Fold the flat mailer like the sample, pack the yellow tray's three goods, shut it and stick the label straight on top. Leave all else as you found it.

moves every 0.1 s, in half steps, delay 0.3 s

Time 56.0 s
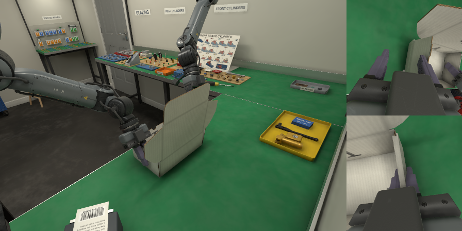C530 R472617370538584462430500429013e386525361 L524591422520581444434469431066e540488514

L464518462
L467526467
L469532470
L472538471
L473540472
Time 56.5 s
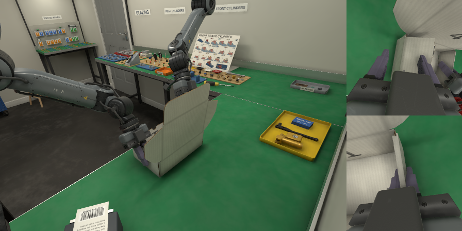C530 R472617370539584462430500429013e386525361 L513594411521580444434470431066e535499508

L484536484503502498500
L497534495507500495503
L504532502510500490500
L505532504514500485495
L507532507519500482500
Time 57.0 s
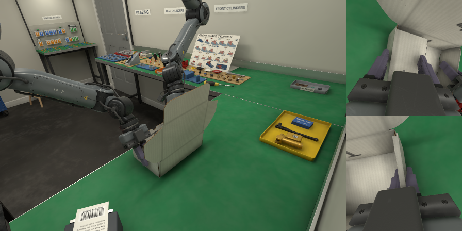C530 R472617370538584462430500429013e386525361 L507604405521581445433471431067e528509501

L509530509521500481482e480526468
L512526511519500482500
L514524512517500486473
L512524514510498490500
L511524512
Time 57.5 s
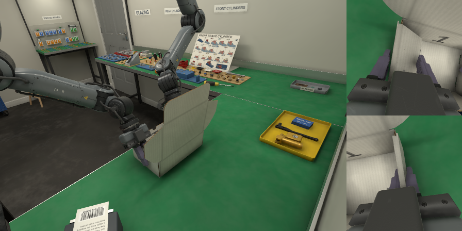C530 R472617370538584462430500429013e386525361 L508612407533584458430492429053e522515495

L510516510502500499500
hold
L501502502
L501502502500500500467
hold
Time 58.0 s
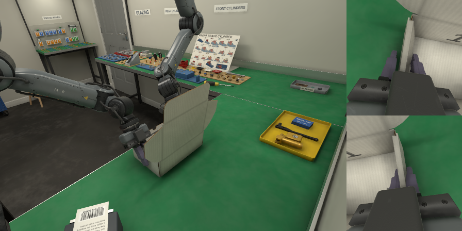C530 R472617370538584462430500429013e386525361 L511617410538585463431500428034e519517492

hold
hold
hold
hold
L500500500
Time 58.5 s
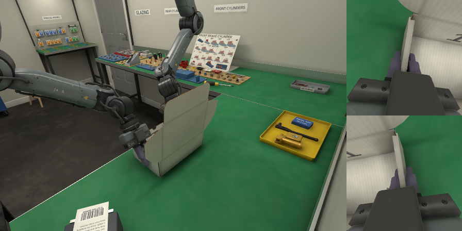C530 R472617370538584462430500429013e386525361 L511617410538585462430499428017e519517492

L500496500
L500494500
hold
hold
L499498498
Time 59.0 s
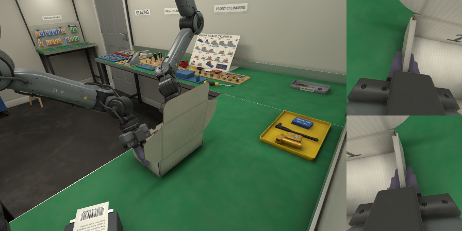C530 R472617370539584463430500429013e386525361 L512617410538585463430500428014e520517492

hold
R500500500498500501506 L499500498498500501506
L499506498
L499514498
L500518500
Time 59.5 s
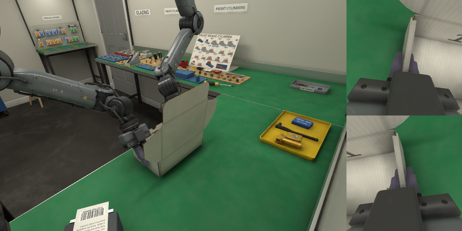C530 R472617370539584462430500429013e386525361 L512616410539585463430501428013e520517492

L500522500503500500510
L500528500502500499508
L503526500
L503526500
L504528499
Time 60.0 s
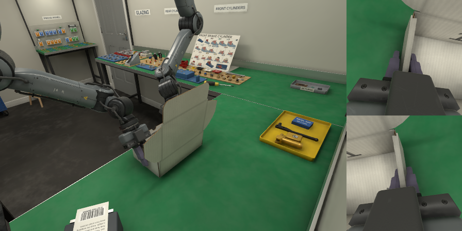C530 R472617370538584462430499429013e386525361 L511618410537585463430500428023e519517491

hold
L507528500
hold
L507526500
hold
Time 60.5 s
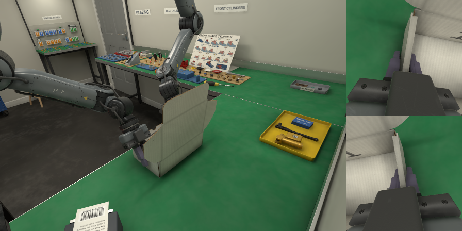C530 R472617370538584462430499429013e386525361 L511619410535586464430498429022e519517492

R501498502500500500522 L507524500496498491508
L507512500
L507498500
L507488500e500502493
L507482500
L504486499
hold
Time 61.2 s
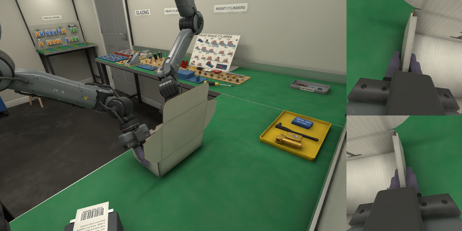C530 R472617370538584462430499429013e386525361 L511619410535587464430499429022e519517492

hold
hold
hold
hold
hold
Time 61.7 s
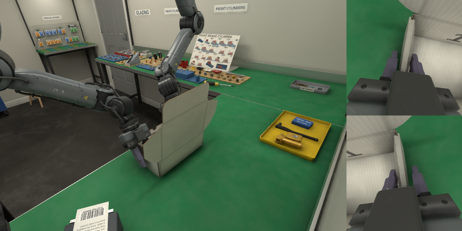C530 R472617370539584462430500429035e386525361 L511616410538585463430500428030e520517492

hold
R499502498
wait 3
R500498500503502500497 L503502500500502500497
R500496500504502502500 L504502499501504502500
R500498500501502502500 L504502499
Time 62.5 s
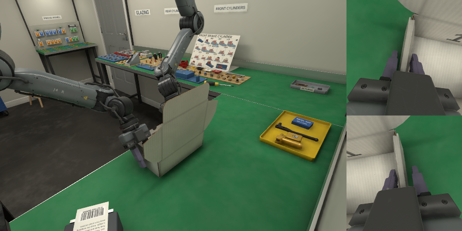C530 R472617370539584462430500429035e386525361 L511616410538585463430500428030e520517492

R499500498500502500497
L500500500500500500497
R499500498500500500497 L500500500
L503500500500500497497
R500500500500500500497
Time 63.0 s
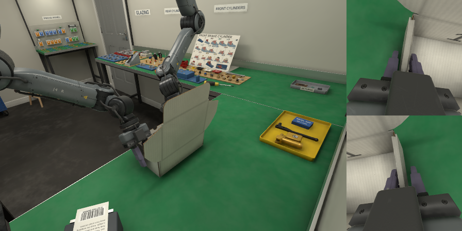C530 R472617370537585463429500430029e386525361 L512617410537585463429500429025e521516492

L500500500500500500497
R500500500498500501497
L500500500500500500497
R500500500500500500497
R499500498 L500502500500500500497
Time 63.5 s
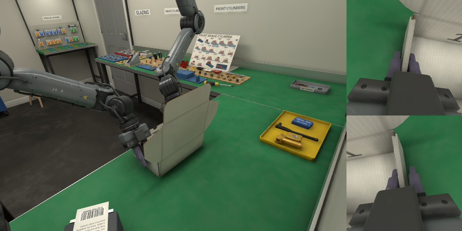C530 R472617370537585463429500430021e386525361 L512616410537585462429500429019e521517492

R499500498500500500497 L501502502
L501500502502500499497
R499500498500500500497
hold
R499500498500500500497 L503502500500500500500
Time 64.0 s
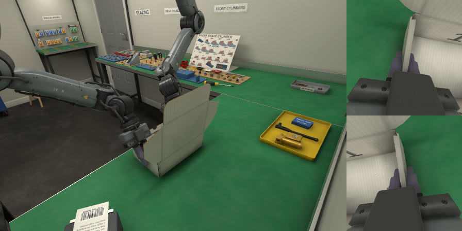C530 R472616370537585463429500430016e386525361 L512616409537585462429500429015e521517492

hold
R500506500 L503506500
R499512498 L503512500
R499514498 L503514500
R499518498 L503518500
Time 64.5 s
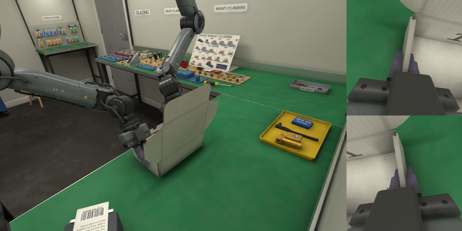C530 R472617370537585463429500430014e386525361 L512617409537585462429500430014e521517492

R500520500 L501520502
R500522500 L501522502
R500522500 L501522502
R499524498 L503524500
hold
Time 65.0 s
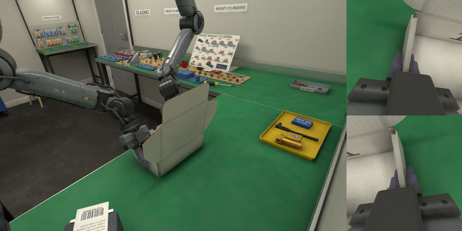C530 R472618370537585463429500430014e386525362 L512618409537585463429500429015e520517491

R500520497
hold
hold
R500510497495498496495 L504510499497500495495
R500500497 L504500499
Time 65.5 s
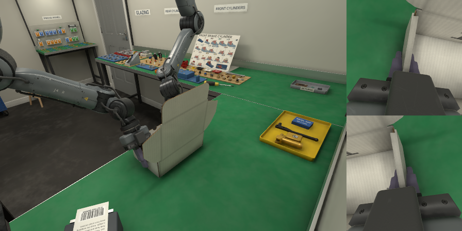C530 R472619370536586464429500430014e386525362 L512619410536586464429499429014e520517491

R502494496 L504494499
R502490496 L504490499
hold
L502498499500500500504
R500500500
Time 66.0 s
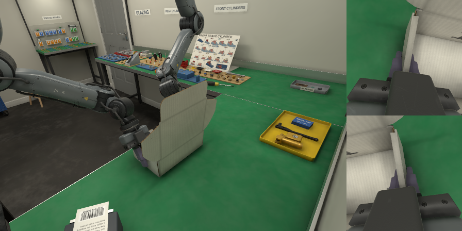C530 R472618370537585463429500430013e386525362 L512618410537585463429500429014e520517492

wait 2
R499506498 L500508500
R499514498 L500514500
R500516500e508502497 L501516502
R500518500 L501518502
R498520501 L501520502
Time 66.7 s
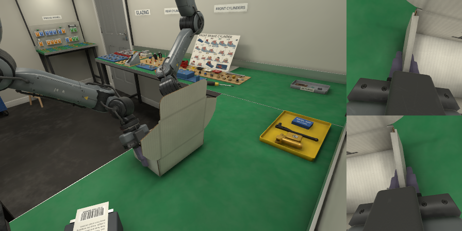C530 R472618370537585462429500430013e386525362 L512618410537585463429500429013e520517492

R498522501 L500522503
R498524501 L500524503
R497526502 L500526503
hold
hold
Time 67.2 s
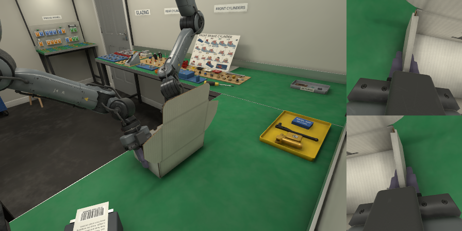C530 R472619369535587464429500430013e387525361 L512619409535587465429500429013e520517492

hold
hold
hold
hold
hold
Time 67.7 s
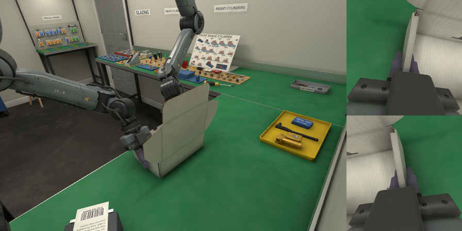C530 R472619369535586464428500430013e387525362 L512619409535587464429500429014e520517492

hold
hold
R497524502
hold
hold
